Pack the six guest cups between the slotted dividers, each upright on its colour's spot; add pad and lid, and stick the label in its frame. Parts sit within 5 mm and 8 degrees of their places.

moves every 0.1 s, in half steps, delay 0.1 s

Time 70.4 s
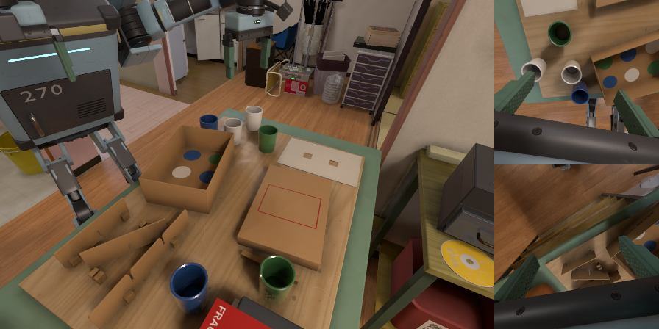C540 R404546362499600500572501570110e347505312 L503551409500600500428499430110e489513482

hold
B502502505
B508506518
B516512535
B523518550
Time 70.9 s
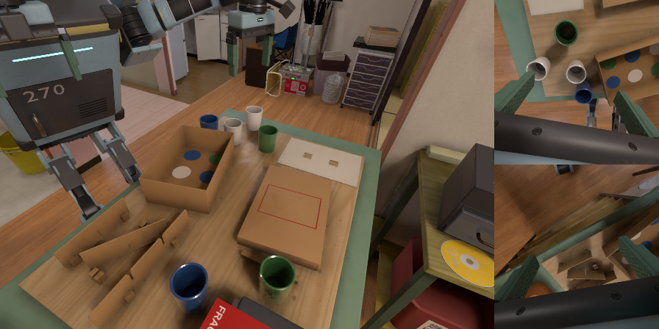C540 R408546363500600500569500572110e351505311 L506550414500600500431500428110e489513485

B528522561
B529524565
B528523562
B525520554
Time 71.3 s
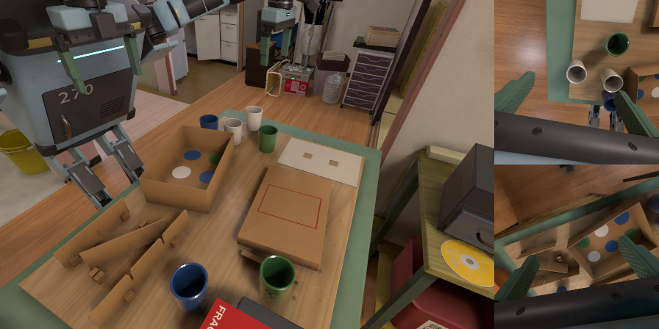C540 R438546374499600500555501584110e388505312 L524551441499600500445499416110e494513507

B519515543
B512509527
hold
hold
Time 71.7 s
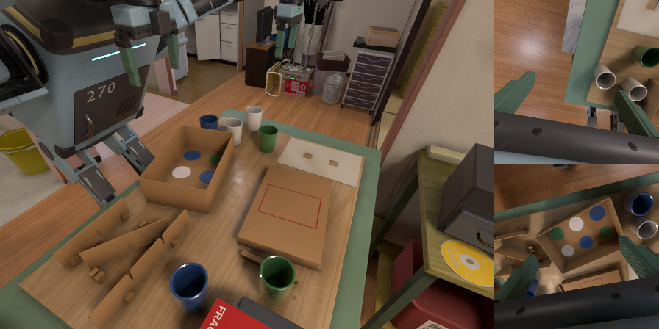C540 R455546383499600499545501590110e416505316 L533551460499600499455499411110e495513524

hold
hold
hold
hold
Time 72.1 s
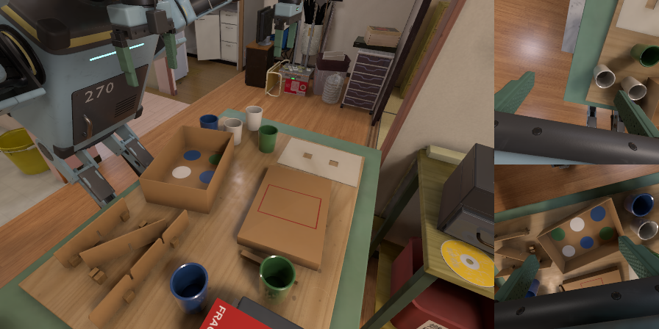C540 R453546382500600499545501589110e416505316 L532551459500600500455499411110e494513524

hold
R499500497500502500460
R501506489500506500460
R503512479500512500460
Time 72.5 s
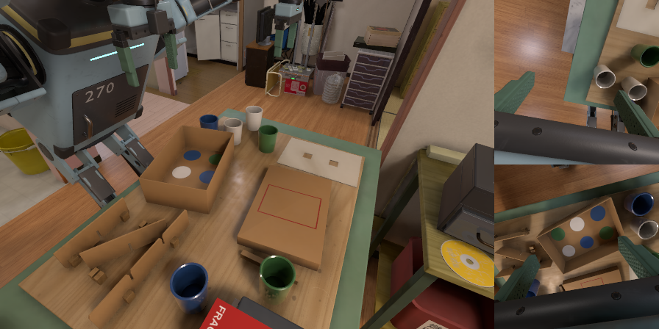C540 R453546382500600499546501589101e416505316 L532551459500600500455499411110e494513524

R503518464500522500460
R503524451500530500460
R504528443500534500460
R505530441500536500460
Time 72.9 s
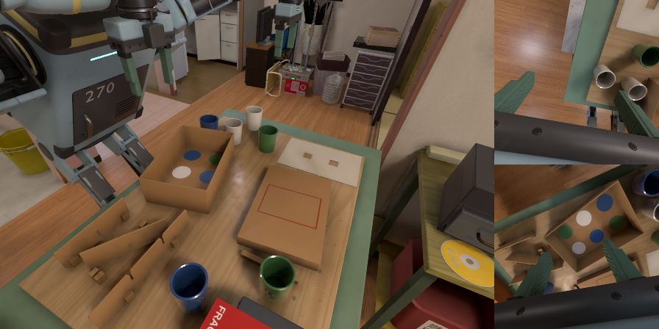C540 R454551373499600499561501579070e412508311 L532551459500600499455499411110e494513524

R505530441500536500460e463518470
R505530441500538500460e463514474
R505528441500538500467
R506530439500536500500
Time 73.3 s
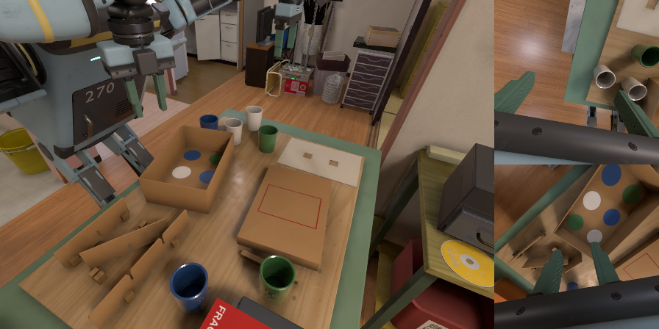C540 R455558360499600500581501559031e404512305 L532551459500600499455499411110e494513524

R506530439498536499500
R505530441500536500500
R505530441500536500500
R505530441500538500500
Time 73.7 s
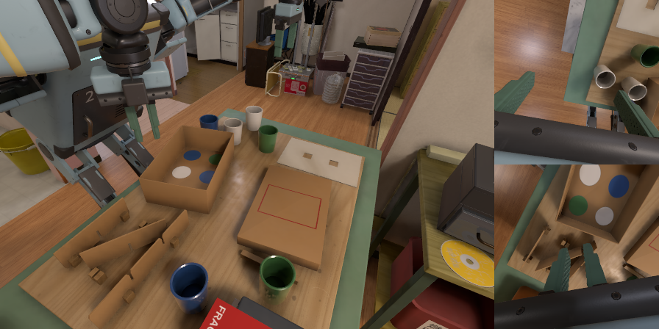C540 R456564346499600500594501534020e397518299 L532551459500600499455499411110e494513524

R505530441500538500500e471514487
R505530441498536499500e472510489
R505528441498536499500
R505530441500538500500
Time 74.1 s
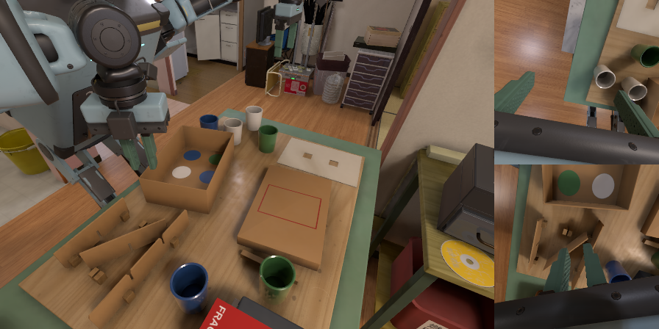C540 R457571333500600500600500506020e390521296 L532551459500600500455499411110e494513524

R505530441500536500500
R505530441500536500500
R507534442500536500500
R507538442500536500500
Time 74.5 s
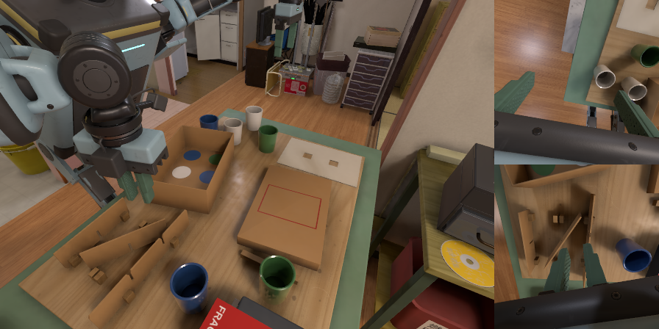C540 R458578320499600500598501478020e386526294 L532551459500600499455499411110e494513524

R505548447498532499500
R503558455498528499500
R502550472500518500500e495512497
R503536488
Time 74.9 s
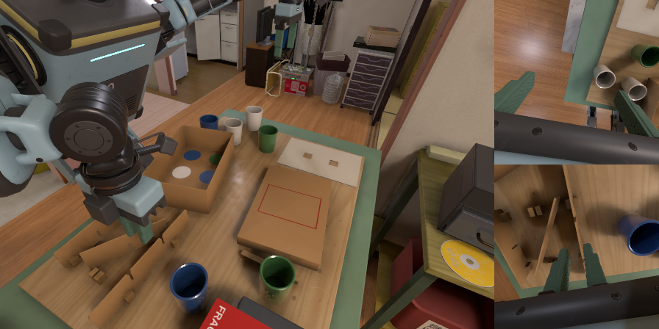C540 R459589309499600500590501456020e384531293 L532551459500600500455499411110e494513524

R503518499
R500506500500500500500
hold
hold
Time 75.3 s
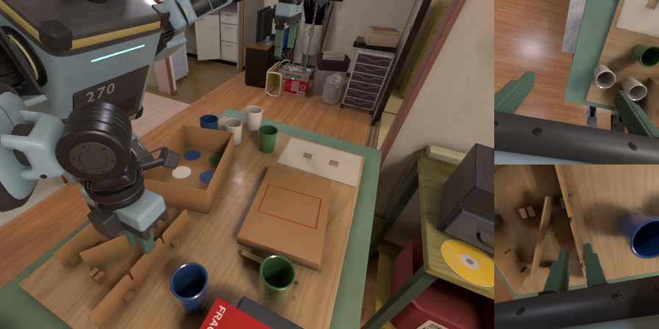C540 R459593308499600500589501455020e384532293 L532551459500600499455499411110e494513524

R499512502
R500526500
R498540499498500499500
R498544499
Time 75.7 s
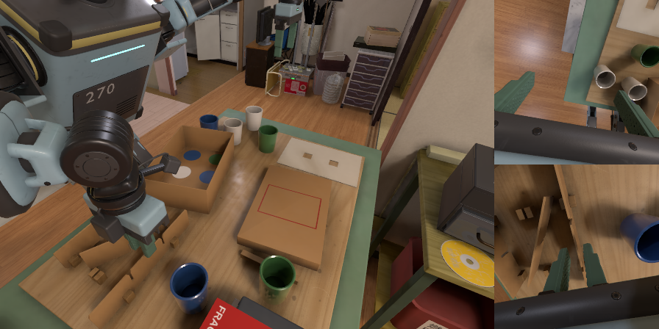C540 R459596308499600500589500455020e384533293 L532551459500600500455499411110e494513524

R500538500
R501526498
R500514500
hold
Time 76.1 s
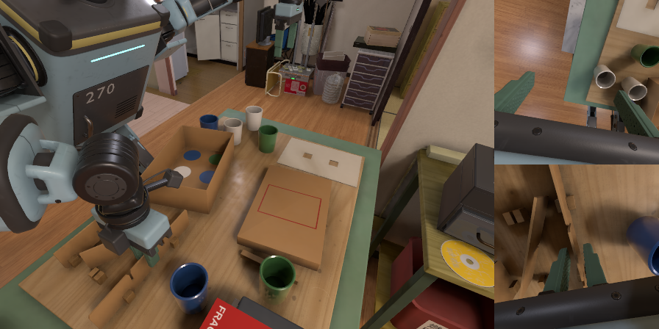C540 R459604308500600499589500455020e384536293 L532551459500600500455499411110e494513524

hold
R500500500500500500480
hold
hold
hold
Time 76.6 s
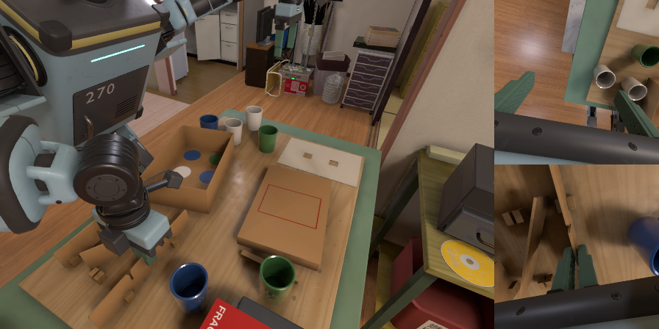C540 R459604308500600499589500455002e384536293 L532551459500600500455499411110e494513524

hold
hold
R500484500
R500464500
R500438500
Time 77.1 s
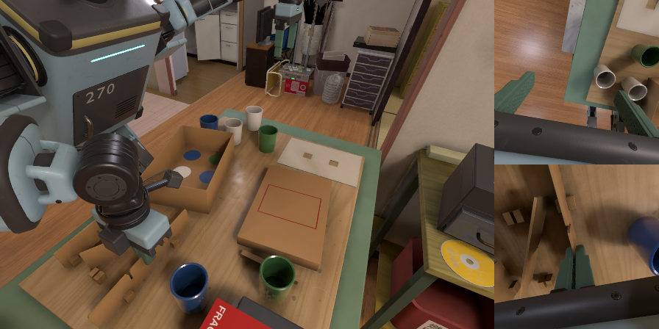C540 R459603308500600499589500455001e384536293 L532551459500600500455499411110e494513524

R500418500e497468503
R501408507e496460505
R503410521500498500500
R507432552499496502500
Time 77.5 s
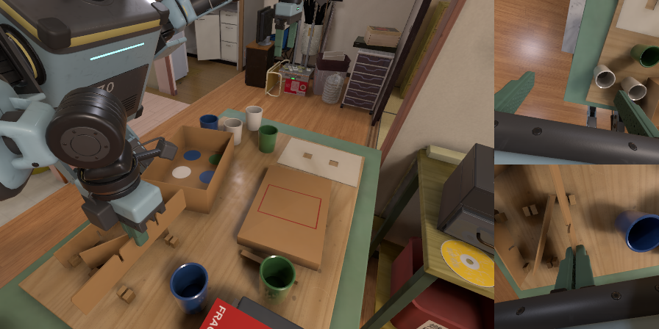C540 R459586309500600499589500455001e383529293 L532551459500600499455499411110e494513524

R513454581500494500500
R513480596500494500500
R513494601500494500500e549478518
R515500602502494501500
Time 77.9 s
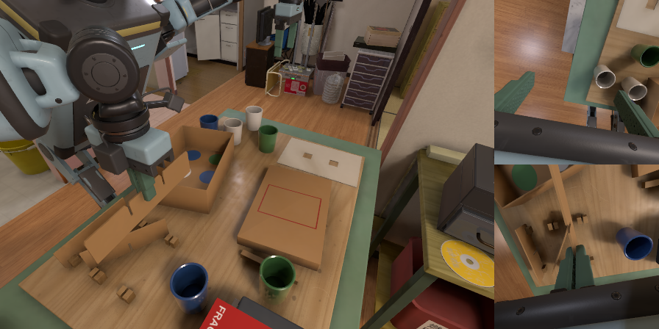C540 R461575324500600499591500458001e390524296 L532551459500600500455499411110e494513524

R515500602502494501500
R515502602502494501500
R515500602500494500500
R513502601501494498500e563484540
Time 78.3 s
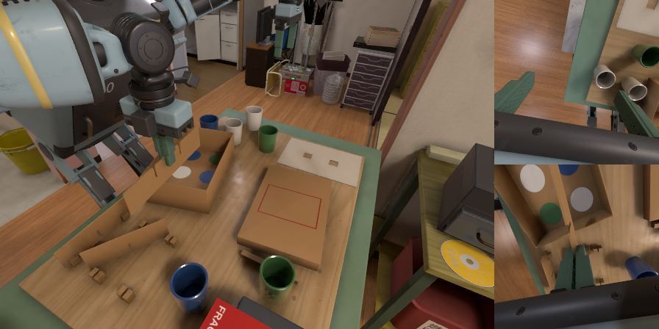C540 R465575347499600499593500462001e403521301 L532551459500600500455500411110e494513524

R514506599501494498500e561482544
R513516587502496501500e561492545
R511524576502496501500
R507528547
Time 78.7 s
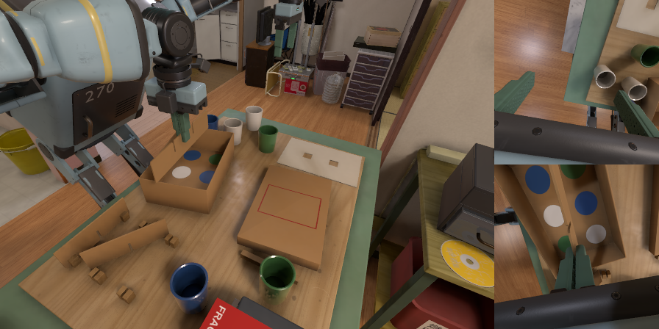C540 R468577368500600499594500466001e417518311 L532551459500600500455499411110e494513524

R503526521
R499516506
R499504502
hold
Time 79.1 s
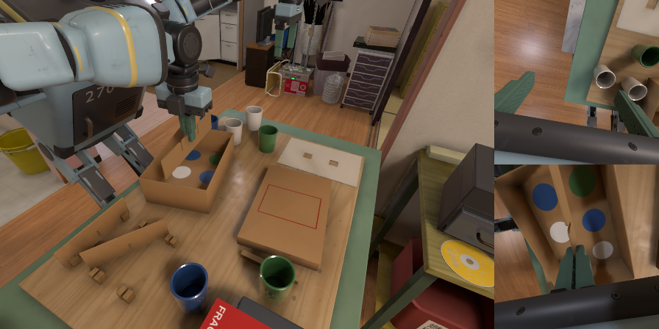C540 R469582375500600499594500467001e422520314 L532551459500600500455499411110e494513524

hold
R503514499500498500500
R503532499500496500500
R503548499500488500500
R500560500498480499500
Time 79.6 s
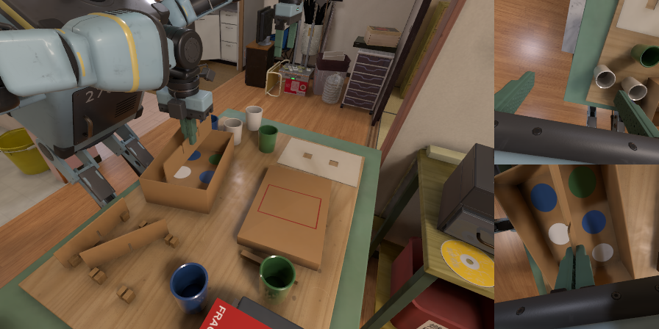C540 R470586375500600499595500469001e423522314 L532551459500600500455499411110e494513524

R500566500500484500500
R500562500500492500500e510528502
R500548500
R499530502
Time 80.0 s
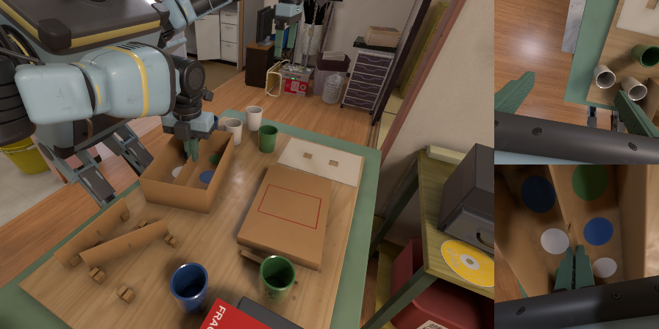C540 R470599374500600499598500479001e425529314 L532551459500600500455499411110e494513524

R500512500
R500502500500500500510
R500502500500500500506
hold
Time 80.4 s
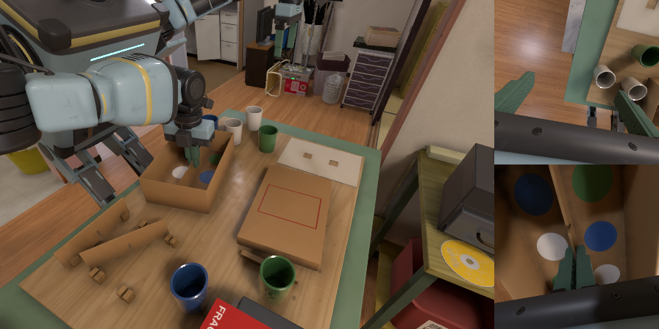C540 R470603374500600499598500479010e426531314 L532551459500600500455499411110e494513524

hold
hold
hold
hold
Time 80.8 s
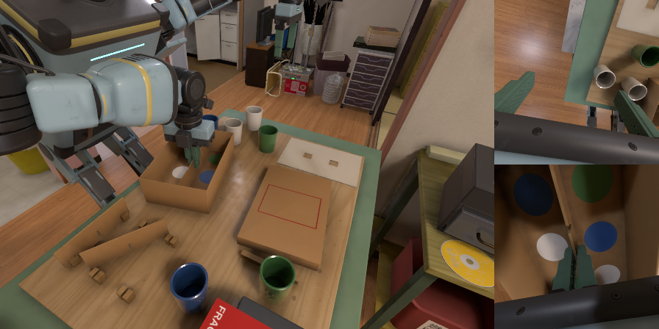C540 R470603375500600499598500479005e426531314 L532551459500600500455499411110e494513524

hold
hold
hold
hold
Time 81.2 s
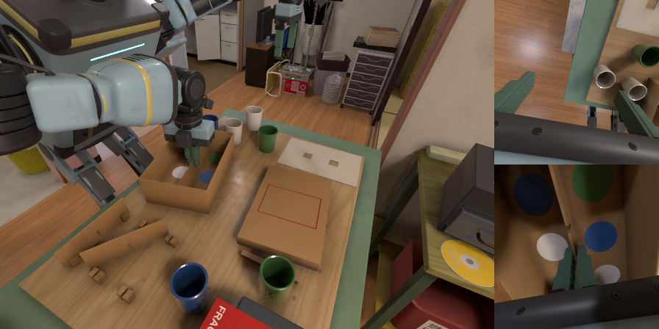C540 R470603375500600499598500479005e426531314 L532551459500600500455499411110e494513524

hold
R500500500500500500511
hold
hold
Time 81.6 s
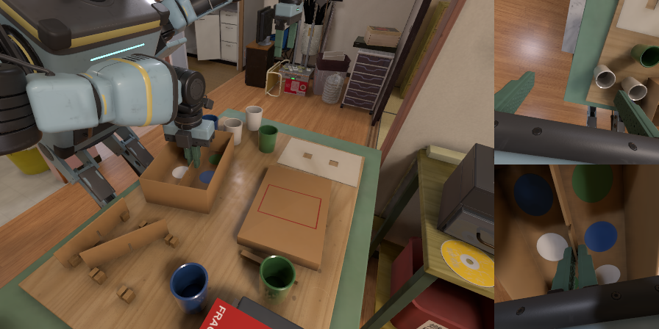C540 R470603375500600499598500479013e426531314 L532551459500600500455499411110e494513524

hold
hold
hold
hold
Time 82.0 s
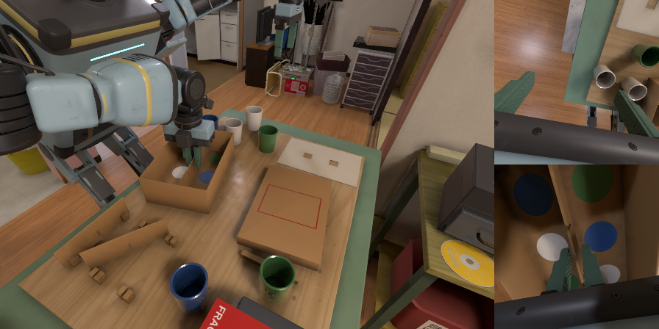C540 R470603375500600499598500479016e426531314 L532551459500600500455499411110e494513524

hold
hold
hold
hold
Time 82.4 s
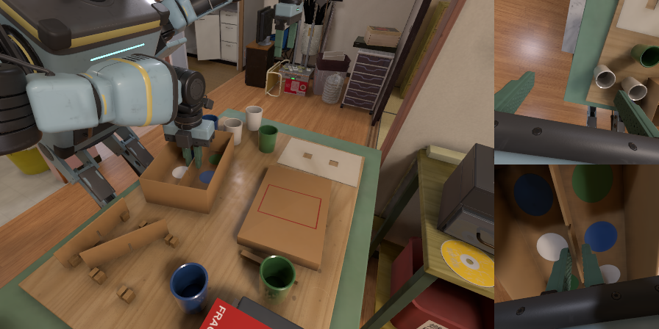C540 R470603375500600499598500479016e426531314 L532551459500600500455499411110e494513524

R500482500
R499460497
R496434494
R489420486500502500500
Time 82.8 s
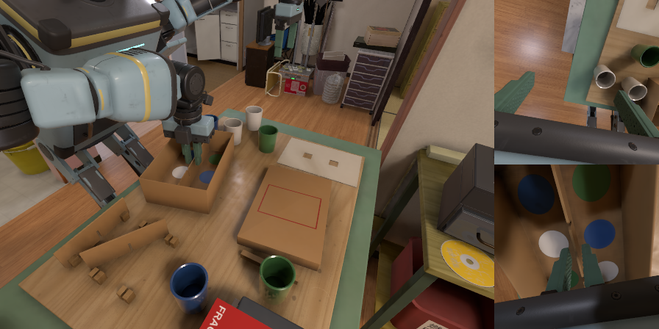C540 R470599374500600499598500479016e425529314 L532551459500600500455499411110e494513524

R470432460500506500500e449460468
R449456433500508500504
R438478419500510500500
R434492414499512502500
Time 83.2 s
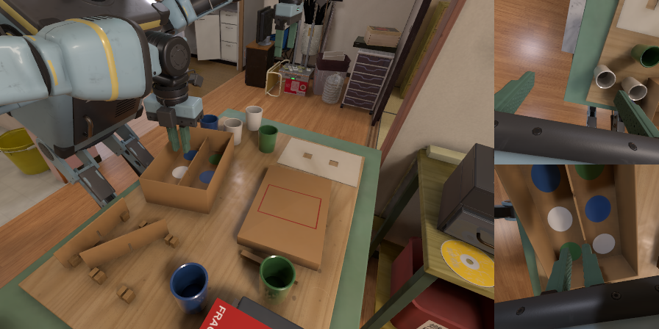C540 R463585366501600499597499476017e414522307 L532551459500600499455499411110e494513524

R434498414499512502500
R436500415500512500500e390514456
R435500417500510500500e390514467
R434500414499512502500e390518476
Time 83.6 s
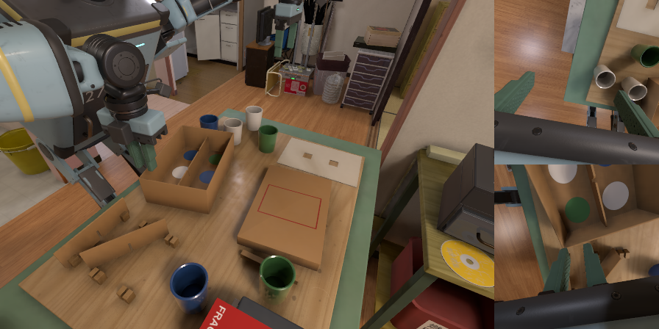C540 R448584348500600500594499467020e391524296 L532551459500600499455499411110e494513524

R436504415499512502500
R436508418499510502500
R441522427499510502500
R451534438498508499500
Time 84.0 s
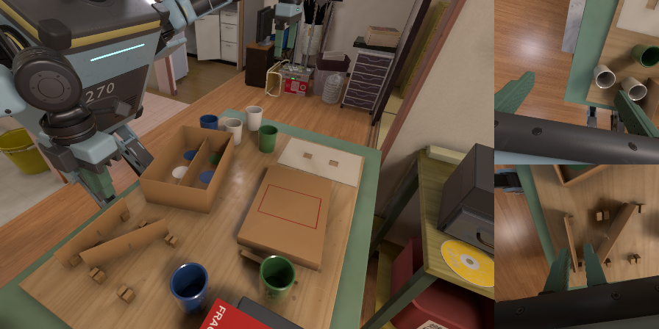C540 R433585329500600500591500460020e366531292 L532551459500600499455499411110e494513524

R471536462498506499500
R488530483
R498516495
hold
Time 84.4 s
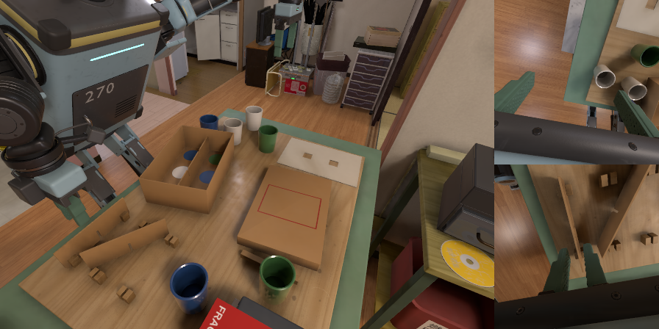C540 R426592320500600500590500455020e354537293 L532551459500600499455499411110e494513524

R500500500
hold
R500502500
R499512502
R498526504502500501500
R500540504
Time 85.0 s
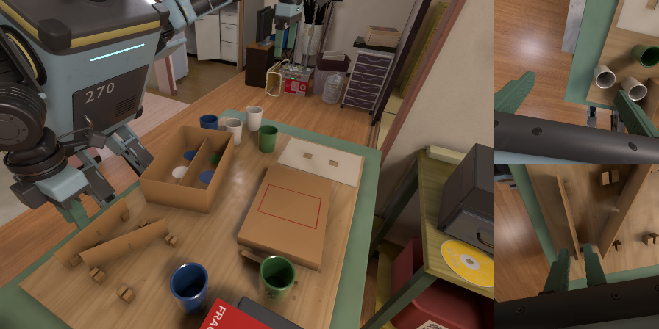C540 R426594320500600499590500455020e354537293 L532551459500600500455499411110e494513524

R501546503
R499538502
R500526500
R500514500
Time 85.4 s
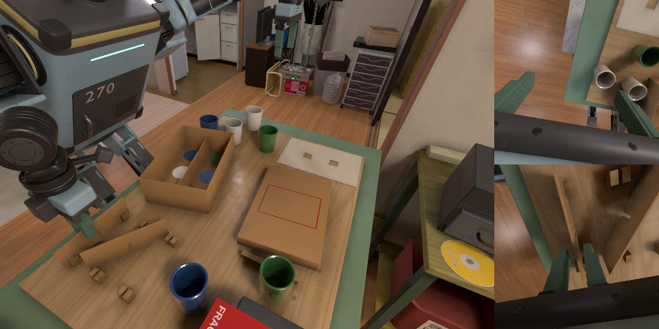C540 R426602321499600500590501455020e355539292 L532551459500600500455499411110e494513524

hold
hold
R500500500500500500480
hold
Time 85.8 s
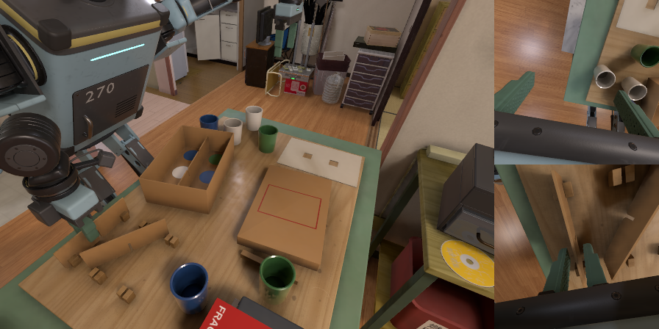C540 R426604321500600500590500455020e355540292 L532551459500600500455499411110e494513524

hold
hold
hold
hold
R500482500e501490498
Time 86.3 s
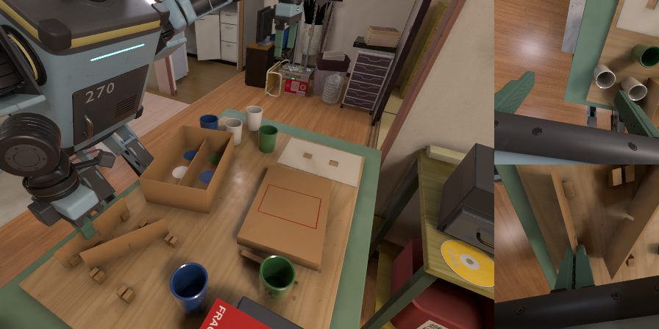C540 R426604321500600500590500455001e355540292 L532551459500600500455499411110e494513524

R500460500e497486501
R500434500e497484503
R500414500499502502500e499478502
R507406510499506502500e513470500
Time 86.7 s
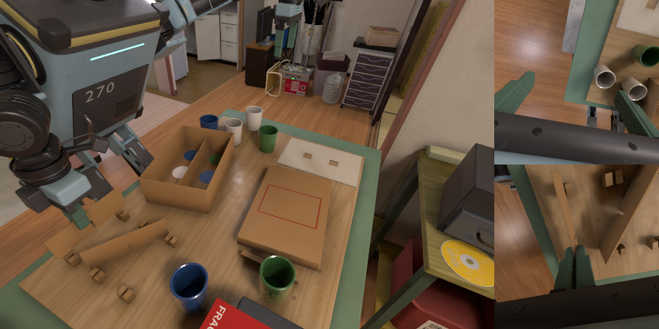C540 R426593321500600500589500455002e354537293 L532551459500600500455499411110e494513524

R514410522500512500500
R526434543500522500500
R538464561502532501500
R546486572502536501500
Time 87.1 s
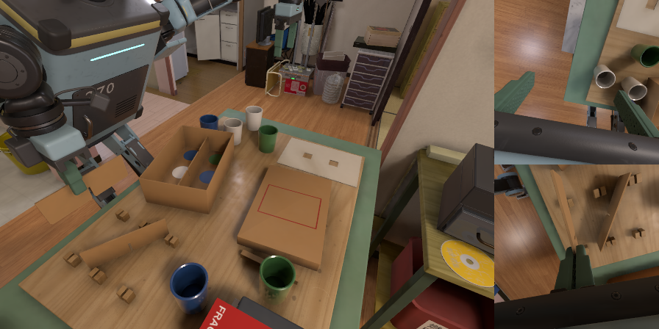C540 R430577328500600500583500444001e360530292 L532551459500600500455499411110e494513524

R546498572500538500500e584464508
R544500571500536500500e584462514
R544500573500536500500e584466519
R544502571500538500500e584472523
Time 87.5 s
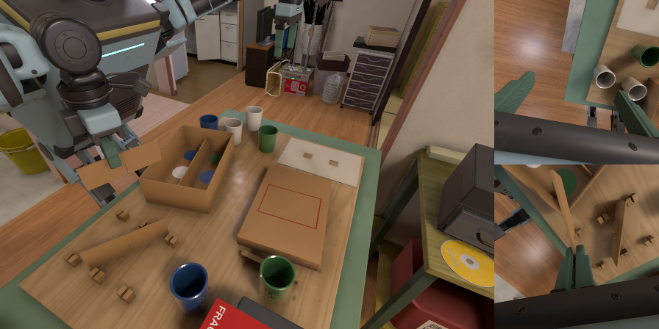C540 R440575343499600500564500423001e379522294 L532551459500600500455499411110e494513524

R546500572501538498500e583474530
R544500571503536499500e578472536
R543500570502536501500
R544500571500538500500
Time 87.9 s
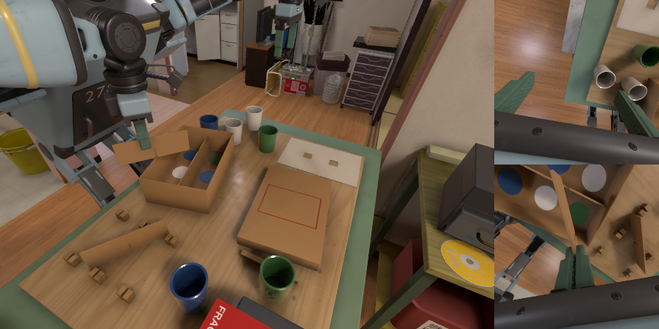C540 R450576359499600500540500408001e397516300 L532551459500600500455500411110e494513524

R544500573501538498500
R544502573501536498500
R543504570500536500500
R542514566500534500500
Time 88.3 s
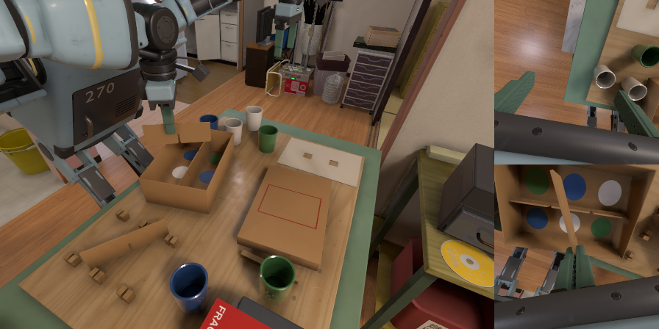C540 R460576375499600499513499401001e414512311 L532551459500600500455500411110e494513524

R535524558500530500500e552496550
R523530537501520498500e533502533
R511528518501510498500e518510513
R505518504e506508501
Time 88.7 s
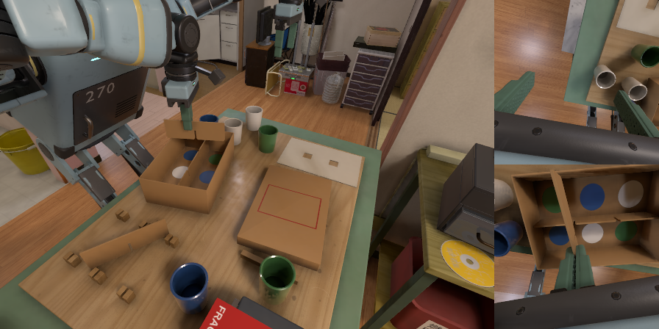C540 R467581385500600499494499400001e426511322 L532551459500600500455499411110e494513524

R500506500
hold
hold
R501510498500502500500
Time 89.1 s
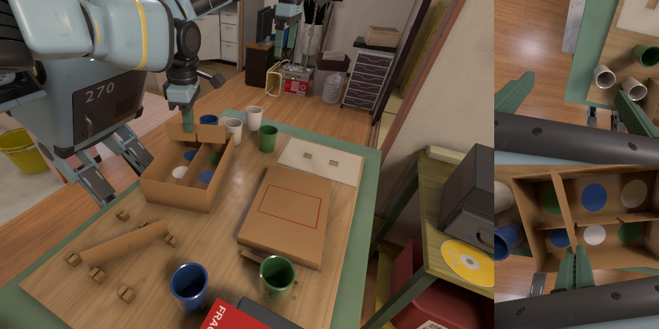C540 R467583385500600499493499400001e427512322 L532551459500600500455499411110e494513524

R503522497500506500500
R503526499500514500500
R502524501500520500500
R499524502500516500500
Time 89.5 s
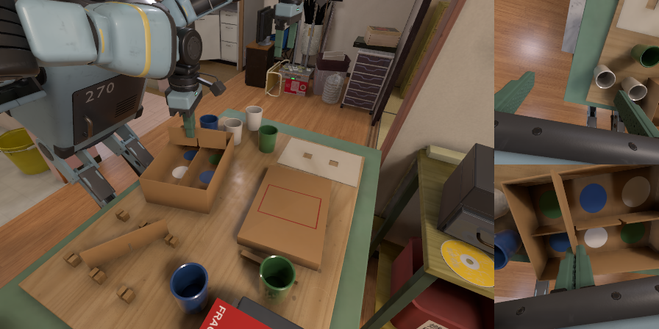C540 R468587385500600499486499401001e427513322 L532551459500600500455499411110e494513524

R499526502500510500500
R500534500
R500542500
R500548500
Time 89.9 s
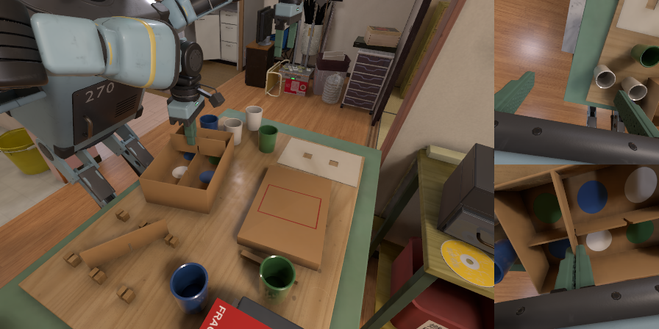C540 R468593385500600499479499402001e429516322 L532551459500600500455499411110e494513524

R499552502e512524503
R499544502e509514504
R499532502e506514501
R498524499e504514500
